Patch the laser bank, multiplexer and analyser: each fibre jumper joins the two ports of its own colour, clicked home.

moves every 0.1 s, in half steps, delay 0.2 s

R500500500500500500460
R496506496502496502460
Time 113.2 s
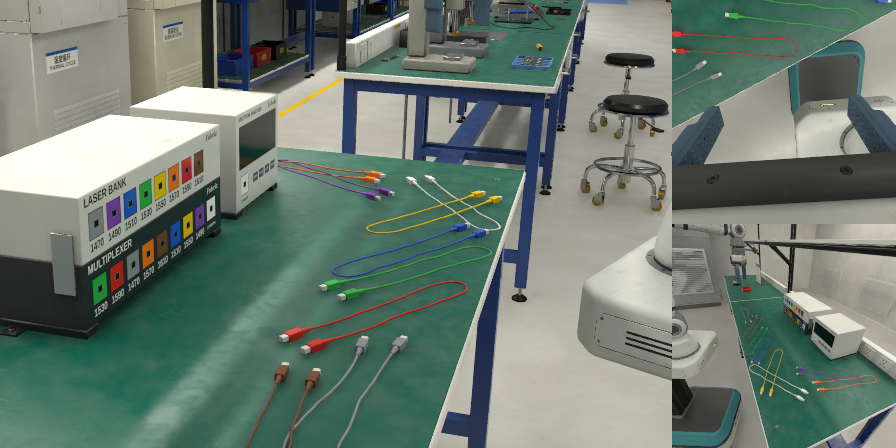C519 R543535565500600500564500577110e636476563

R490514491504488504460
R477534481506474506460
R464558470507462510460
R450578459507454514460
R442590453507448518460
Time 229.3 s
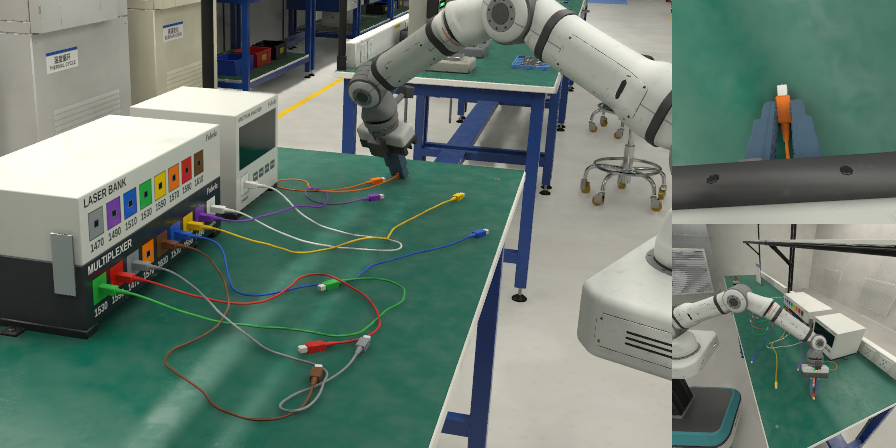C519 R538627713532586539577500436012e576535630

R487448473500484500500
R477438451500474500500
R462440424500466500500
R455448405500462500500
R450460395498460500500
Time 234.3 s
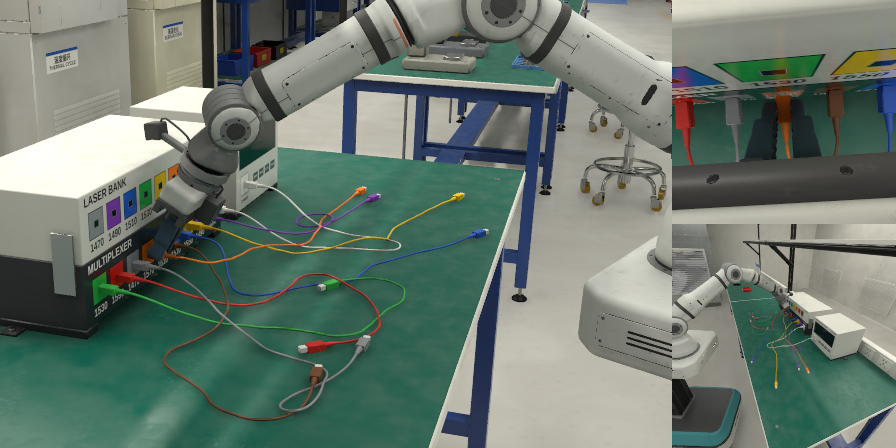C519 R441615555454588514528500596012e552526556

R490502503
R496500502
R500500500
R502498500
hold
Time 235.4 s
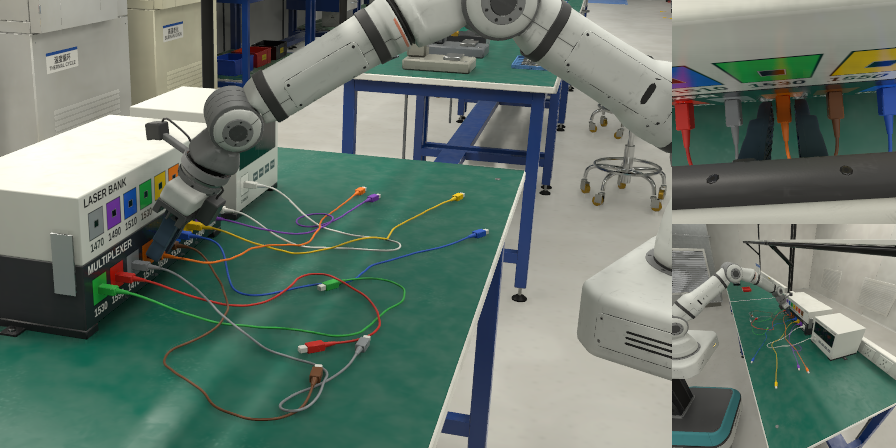C519 R441615555452587514528500596027e553524555

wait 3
R508488496500498500500
R521476489500494500500
R546466472500486500500
R568466458500480498500
R587472443500472498500
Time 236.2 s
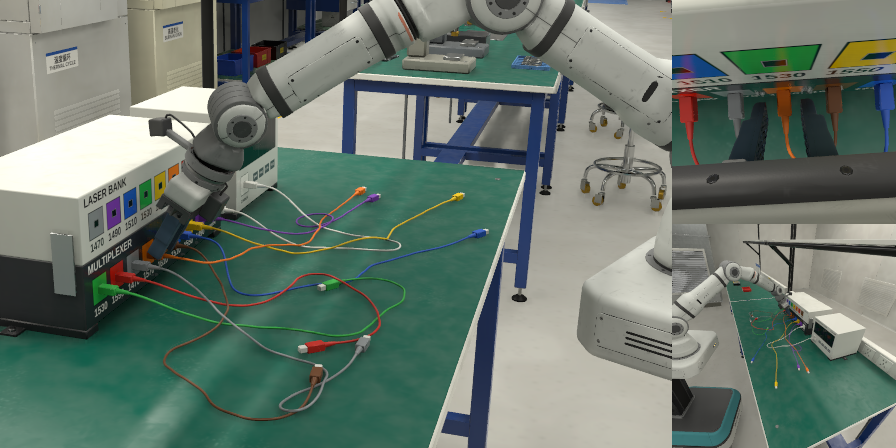C519 R444612554452587512525500597029e557518555

R600482431500468496500
R604494427500466496500
R604502425500464496500
R604510425500464494500
R602516423500464494500
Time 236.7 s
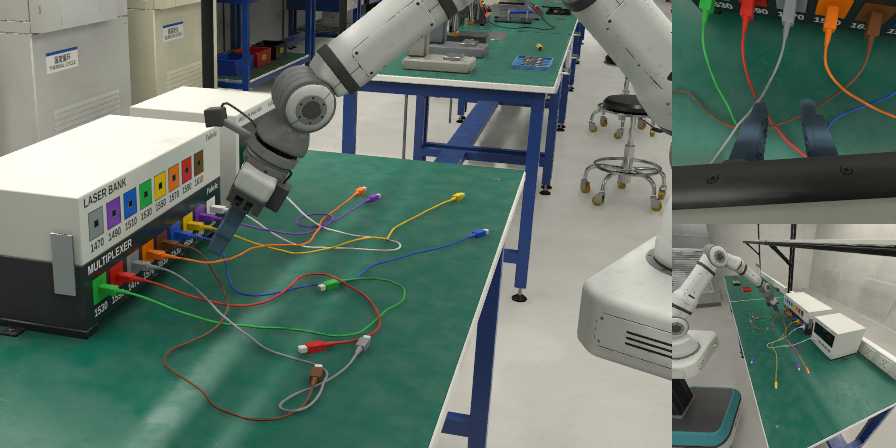C519 R469607537452588499497500600029e574500551

R596526423500464496500
R590532427500466496500
R573538440500472496500
R553542453500480496500
R528538471500488498500
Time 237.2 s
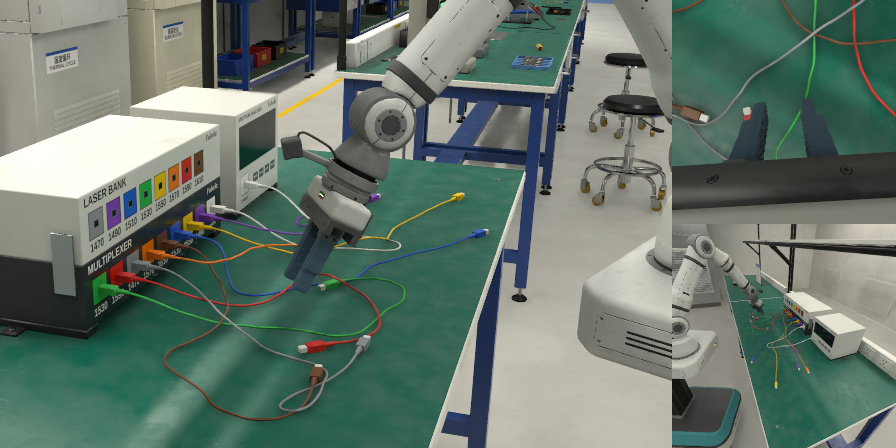C519 R496613517458589485465500594029e583495545

R509528484500494498500
R502514494
hold
hold
hold
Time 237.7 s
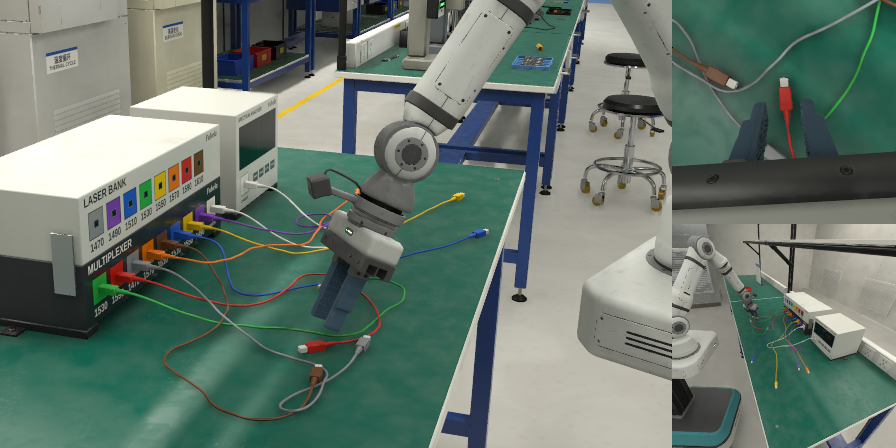C519 R501620512460590482458500591029e580497543

R492508500
R486516497
R486528497
R492532498
R496526500
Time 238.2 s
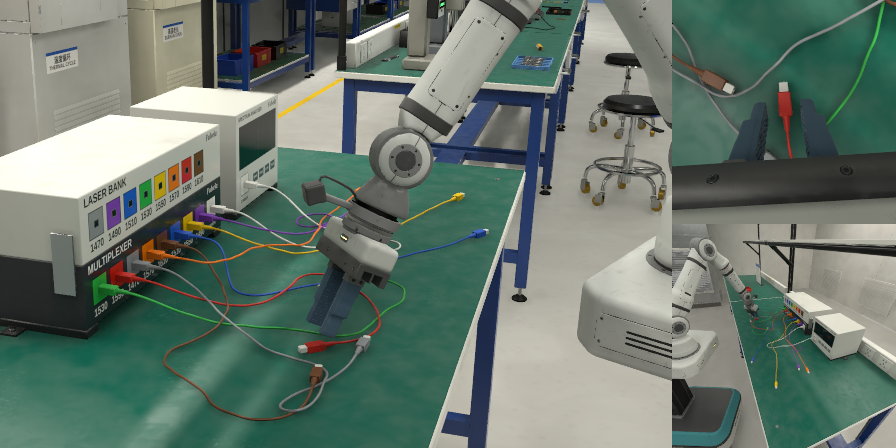C519 R499624511461590482458500591029e577499542

R500516500
hold
R500502500
hold
R500500500500500500472
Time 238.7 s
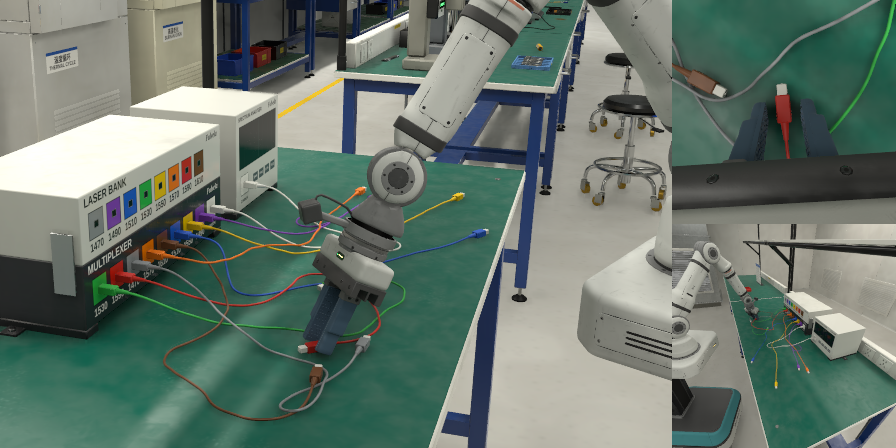C519 R498628511461590482458500591029e575502541

hold
hold
hold
hold
hold
hold
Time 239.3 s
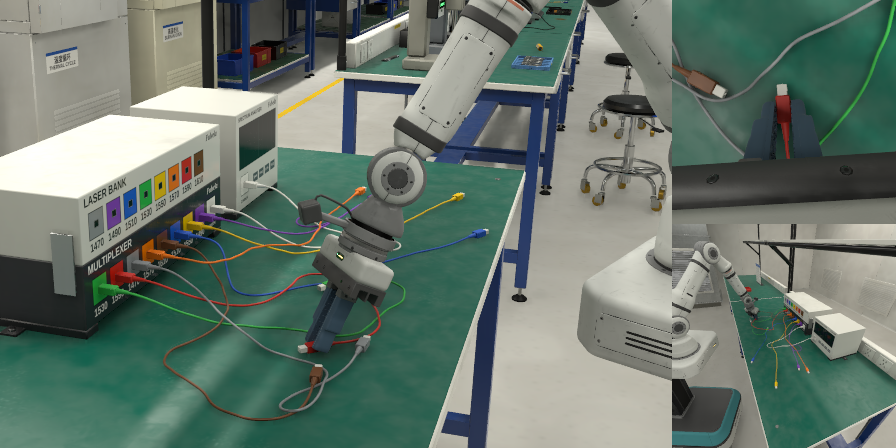C519 R498628511461590482458500591012e575502541

hold
R498486502500502500500
R496470508500504500500
R491450526500508500500
R484438545500514500500
R472432567500522500500
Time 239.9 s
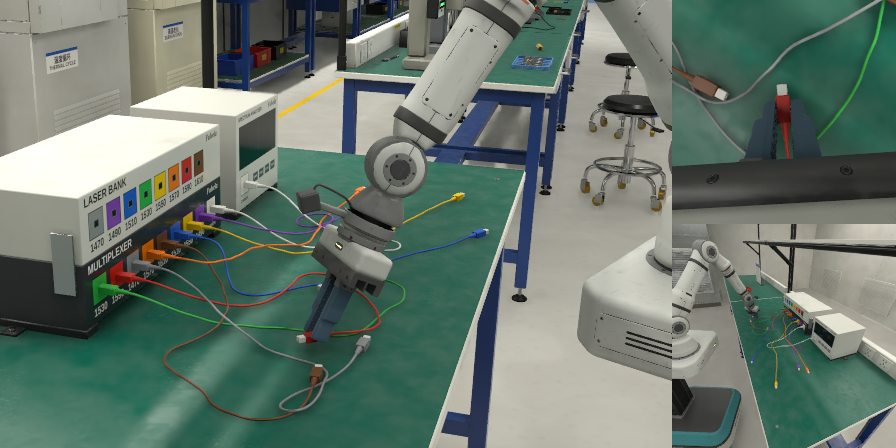C519 R497622514460590483461500592012e578499543

R466432582500526500500
R459436590500526500500
R459442594500528500500
R455448598502528500500
R455454600502528500500
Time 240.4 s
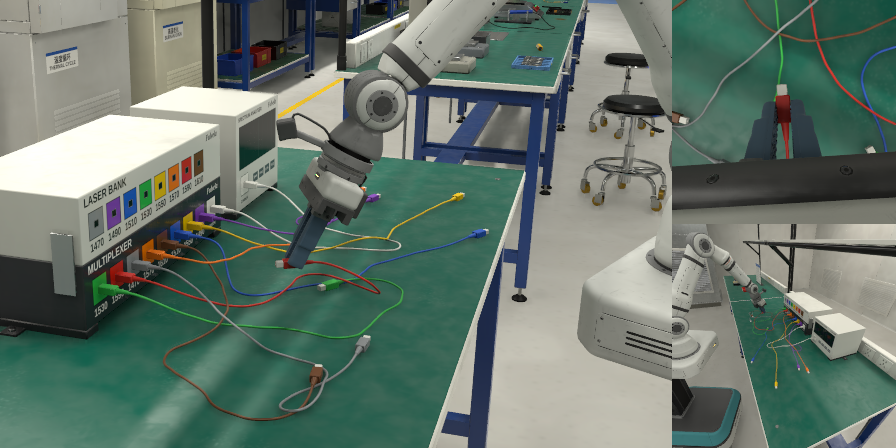C519 R488604535457590492483501599012e583493553

R453458600502528500500
R451462600500526500500
R447466599500526500500
R445470599502526500500
R443480597502526500500
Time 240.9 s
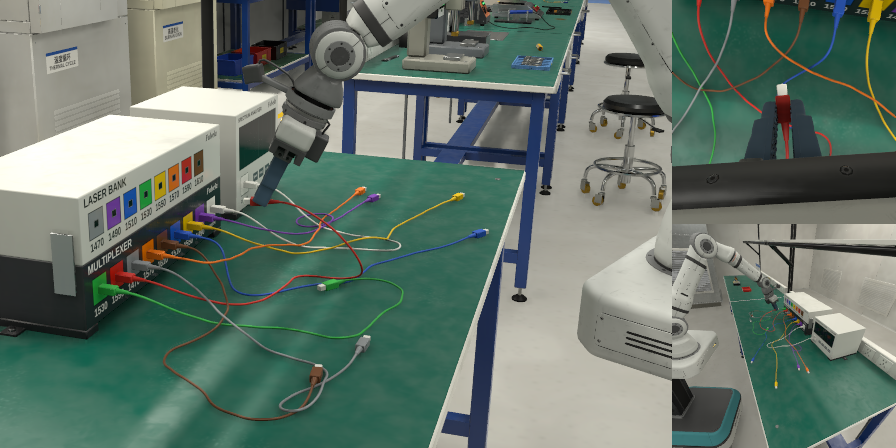C519 R474593562457590503508500600012e580494562

R441488591500524502500
R444500575500518502500
R451510555502512500500
R464514532502508500500
R477512515
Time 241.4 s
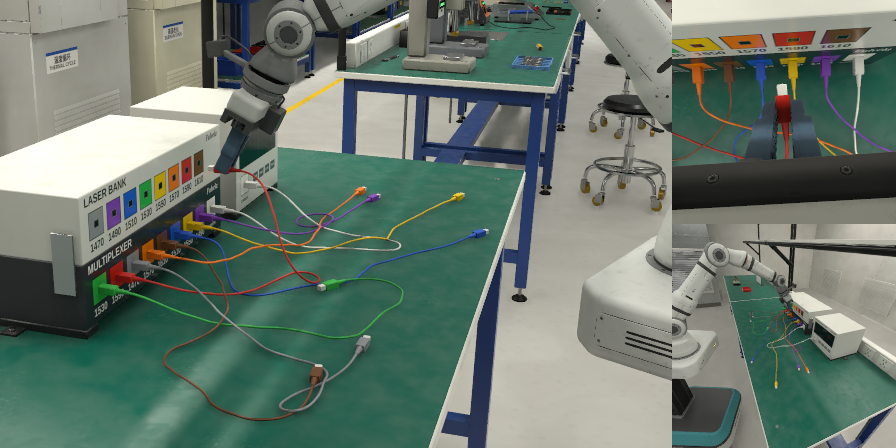C519 R459591584459590512527500596012e569504570

R492506506
hold
hold
hold
R494500500
R488500501
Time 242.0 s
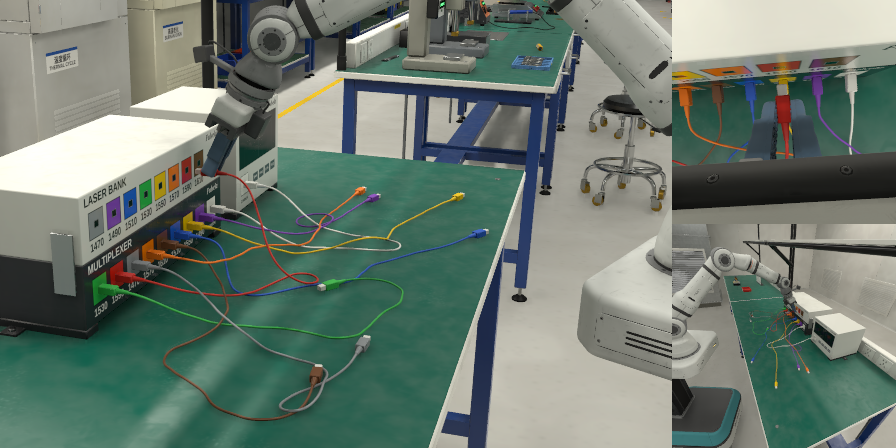C519 R456593586459590513528499596012e567506570

R486500503500502502500
R488500505
R490498503
R490498503
R490500503
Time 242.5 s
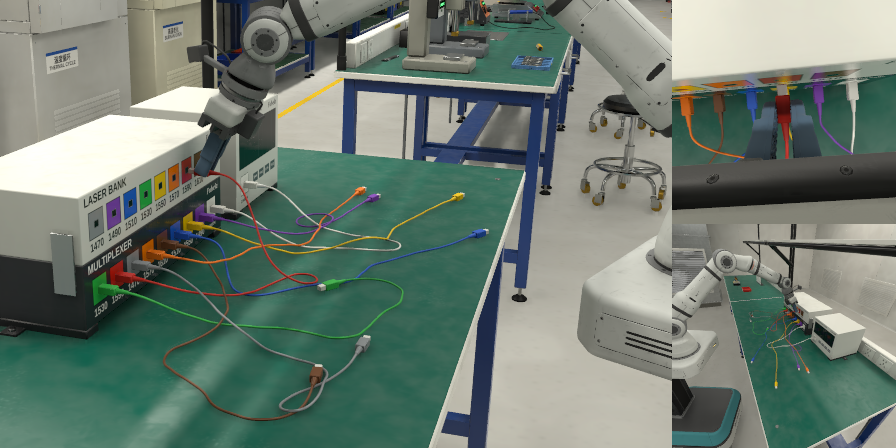C519 R453593587458590513529500596012e564509571

R488498505
R486500505
R482500507
R478502507
R476502509
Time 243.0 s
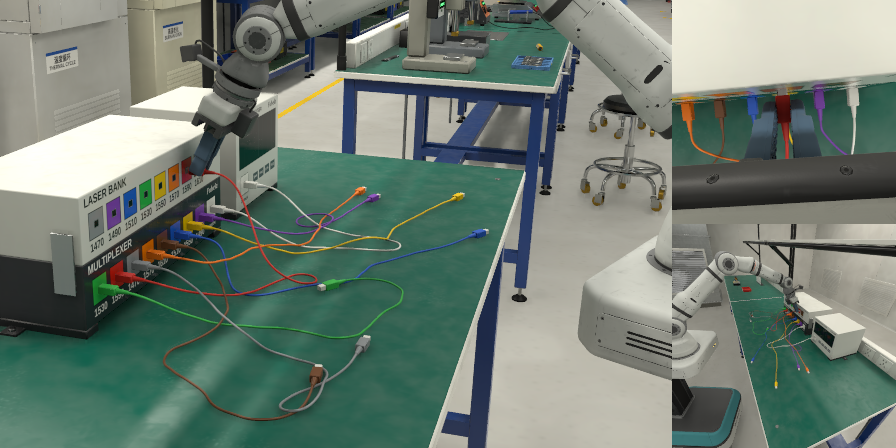C519 R451593587459590513529500596012e562511571

hold
R484502505
R490502503
R496500502
R500500500
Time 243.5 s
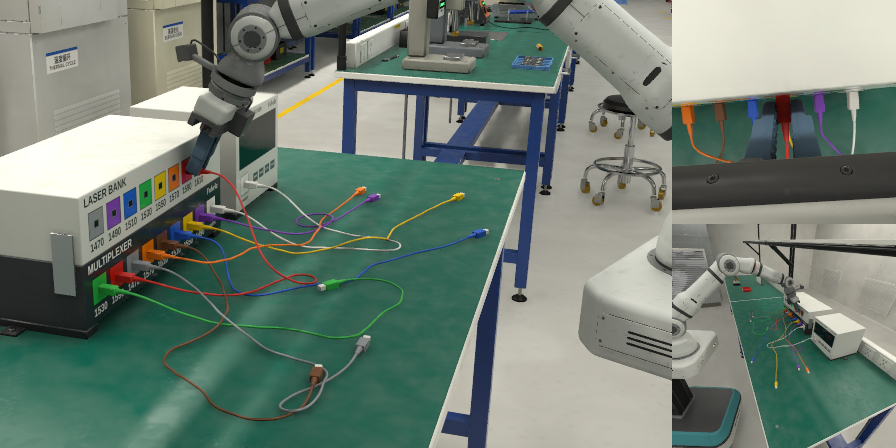C519 R450593588459590513529500596012e562512571

R502498500
hold
R502498500500500500500
hold
hold
R502498500500500500517
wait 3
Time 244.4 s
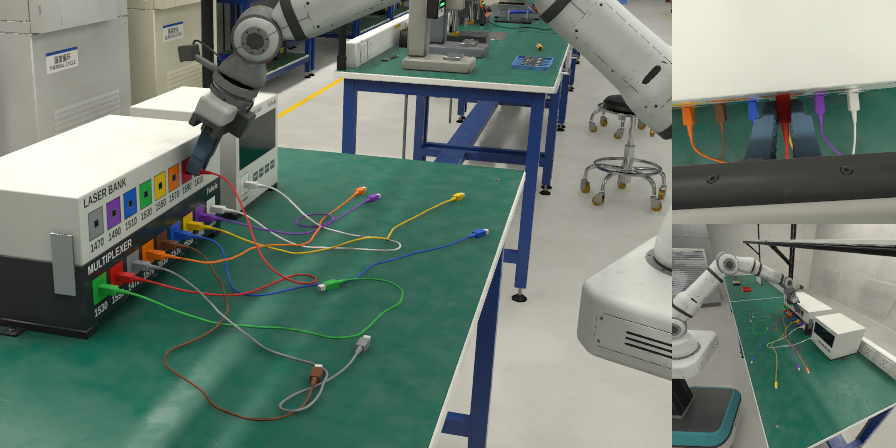C519 R450593588458590513529500596012e562511571

hold
hold
hold
hold
R508490496500498500500
R520480493500492500500
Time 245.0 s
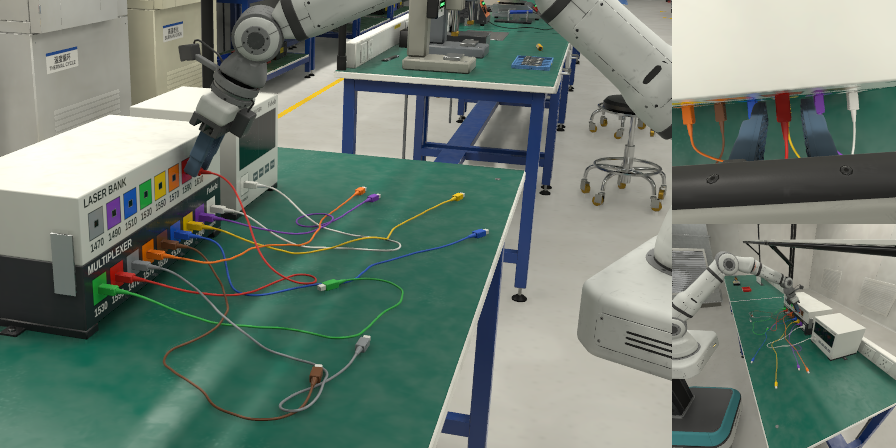C519 R450593588458590513529500596029e563511571

R545476482500480502500
R571486474500468502500
R590502467500458504500
R600520461500450504500
R600536459502448502500
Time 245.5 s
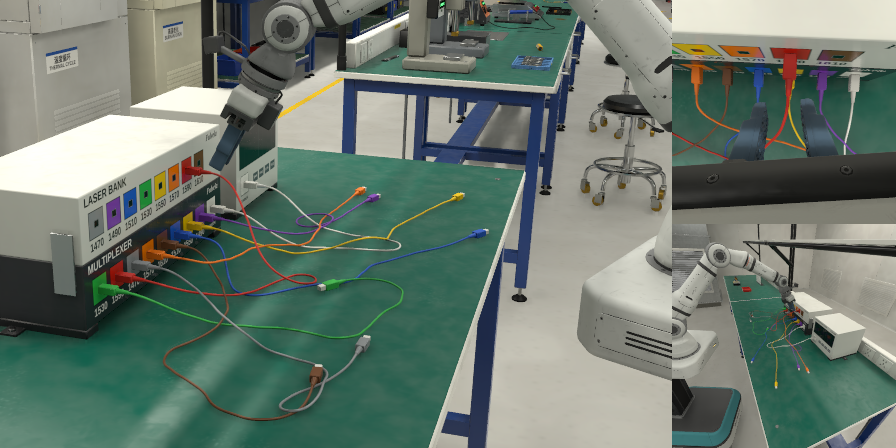C519 R465590582454589503507500600029e575499571

R598544461502450502500
R596554461500450502500
R592558461498450502500
R584564460498452502500
R576568462498456502500
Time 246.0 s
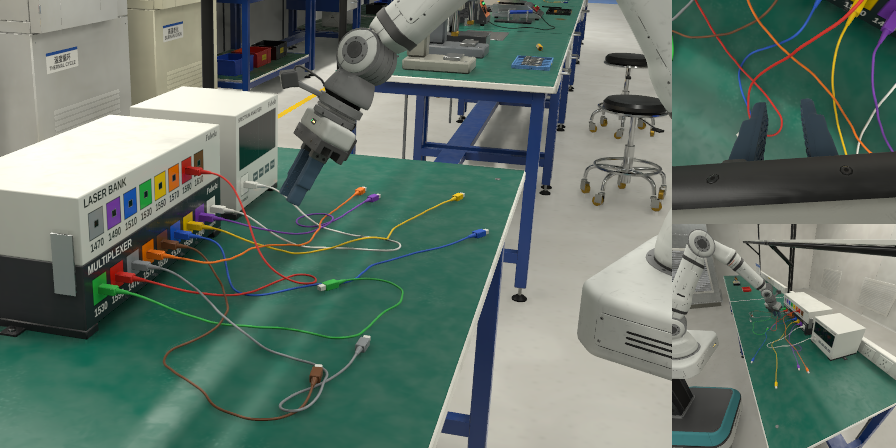C519 R491602572455587481461500592029e587491572

R560564469500466500500
R539558476500476500500
R519544483500484500500
R507528490
R502512496
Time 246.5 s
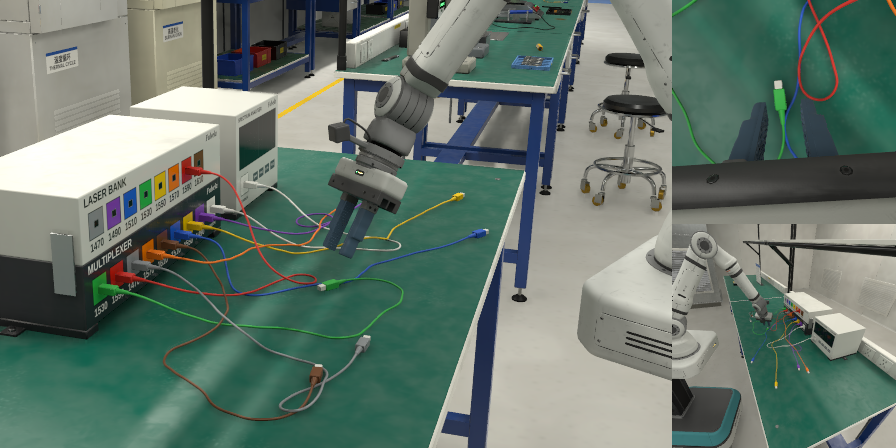C519 R505618564461587469437500578029e583493573

hold
hold
R492506496
R486514491
R486524491
R492528496
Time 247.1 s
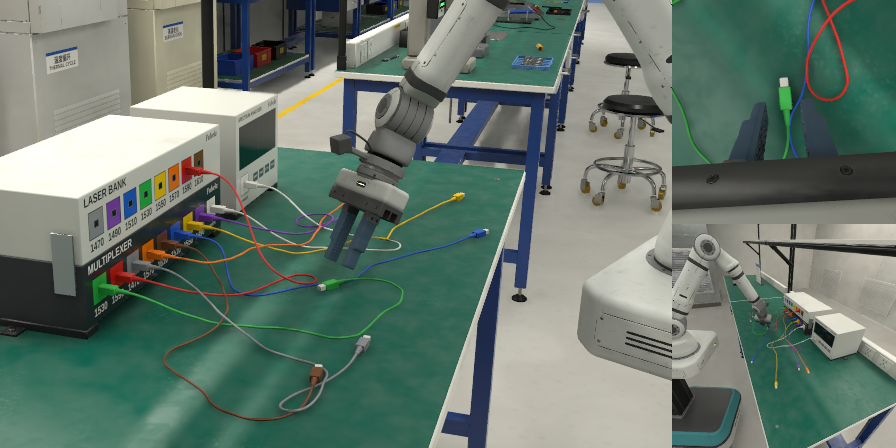C519 R504621563462587468436500577029e580495573

R496524498
R498516498
hold
R502502500
hold
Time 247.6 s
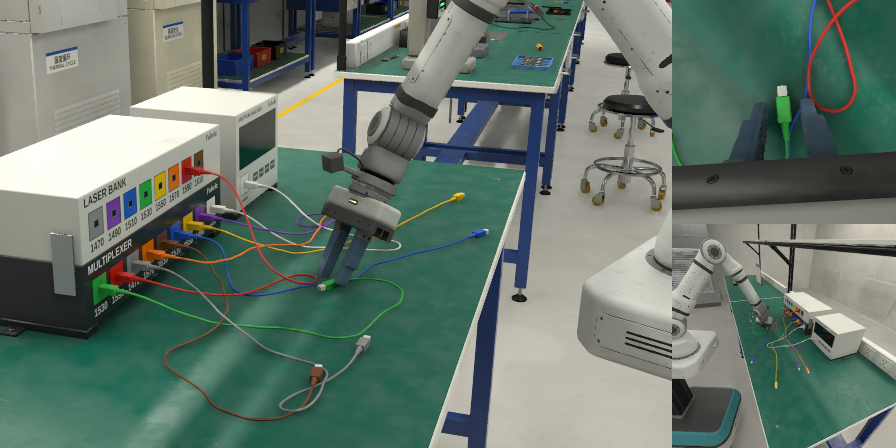C519 R503627562462587468436500577029e576499573

R500500500498500500472
hold
hold
hold
hold
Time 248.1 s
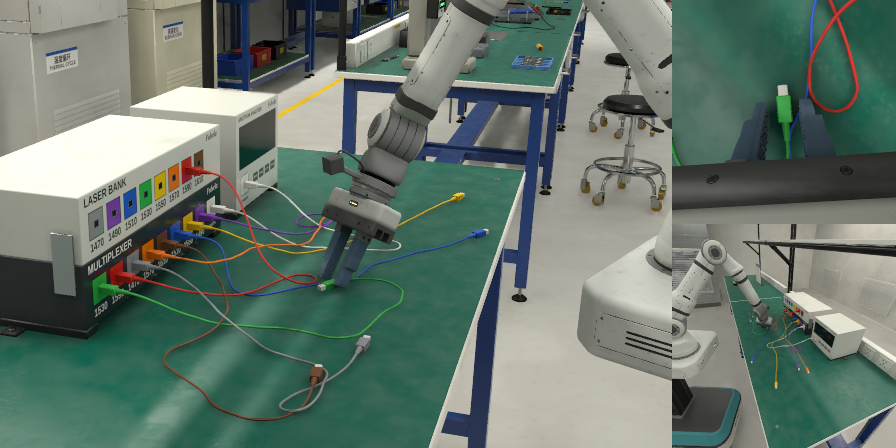C519 R503627562462586468436501577017e575499573

hold
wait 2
R498486500500502500500
R494470500500506500500
R482446495500514500500
R466430490500524500500
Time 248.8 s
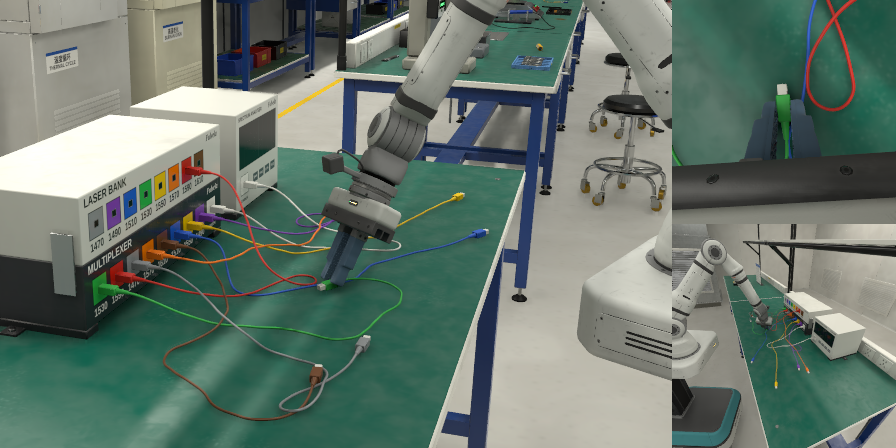C519 R502625562461586468437501578012e577497573

R451422487502532500500
R439424485500538502500
R435434485500540502500
R437444485498538500500
R435450485498538500500
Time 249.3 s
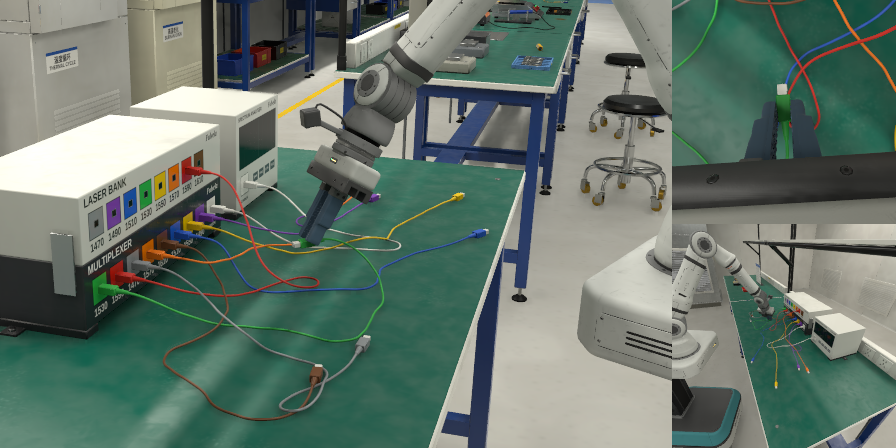C519 R491607559454587480460500592012e584492566

R433454486500538500500
R425458486500540500500
R417460486498544500500
R407466487498546500500
R402476489500546502500
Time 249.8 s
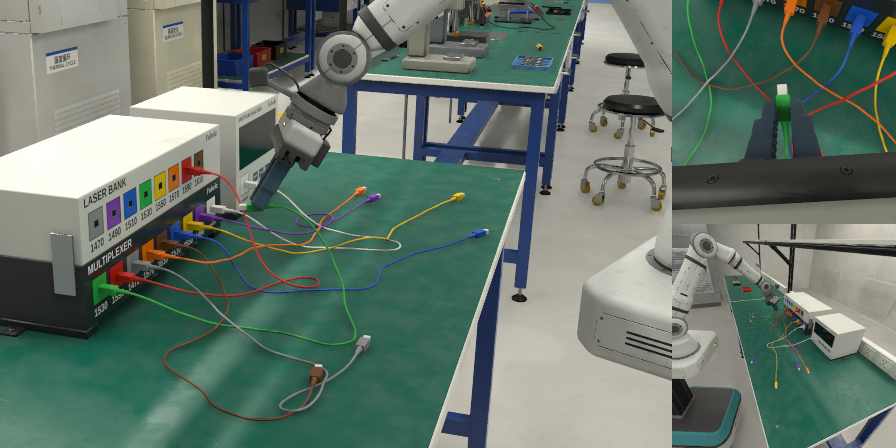C519 R472594555451587497495500600012e578496560

R410494495500536502500
R426506502500524502500
R452512505500514500500
R472514503
R488508501
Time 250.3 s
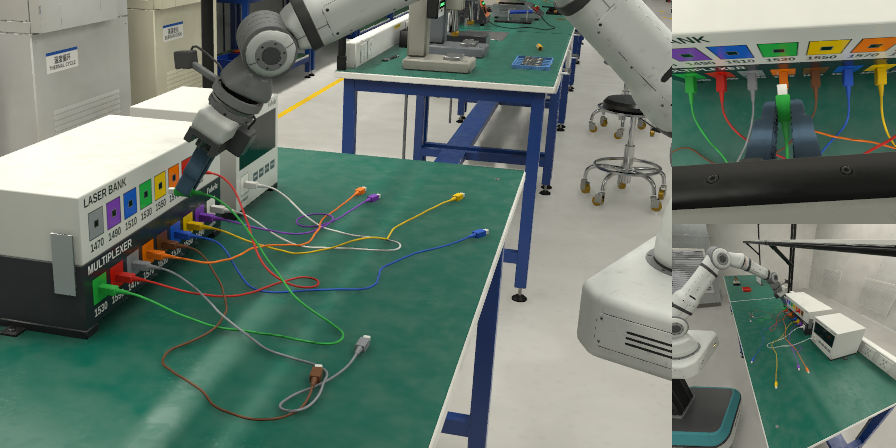C519 R449591554452587513527500596012e563510555

R496502502500500502500
hold
hold
R498500502
R494498502
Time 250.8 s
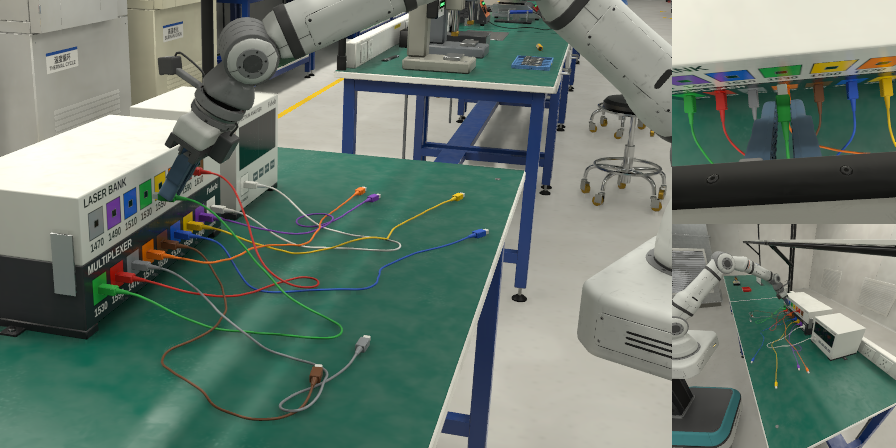C519 R446592554452587514529501596012e562512555

R492498504498502500500
R492498504
R492500504
R490500501
R490500503
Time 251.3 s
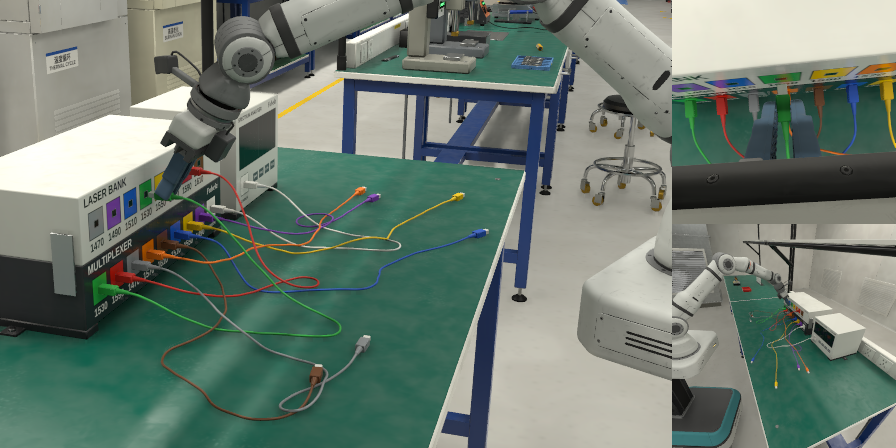C519 R444592555452587513529501596012e560513556

R488500505
R486500505
R484500507
R482502507
R482502507
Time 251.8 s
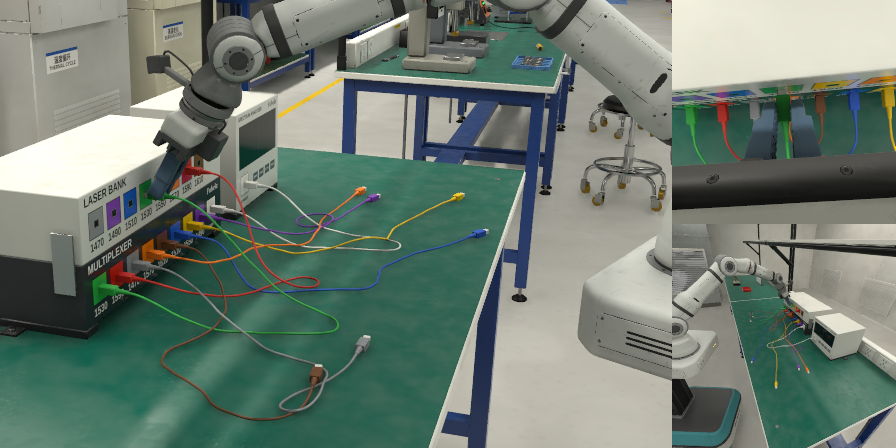C519 R442592555453587513529501596012e558516556

hold
hold
R492500504
R498500502
R502498500
